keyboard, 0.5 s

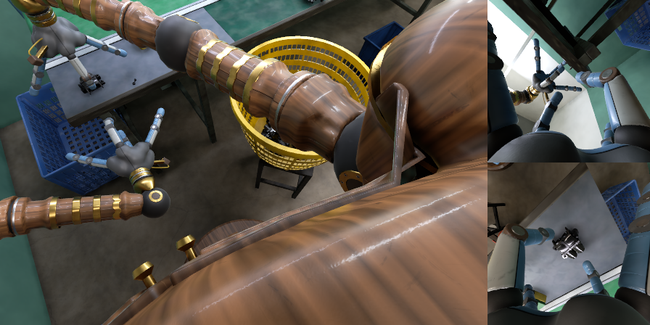R -522 580 574, -5 100 -6, -65 1 76, 90, tips 0 -50 178, 145 0 159, 0 59 179, -145 0 159. L -397 621 393, -56 0 83, 0 100 0, 45, tips 0 33 179, 146 0 157, 0 -32 179, -146 0 157. Camera 1380, 0 91 41, 100 0 0

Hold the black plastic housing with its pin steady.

R> a7 f23 w8 x11 thumb 0 3 0 index 0 0 -1 middle 0 -5 -1 ring 0 0 -1
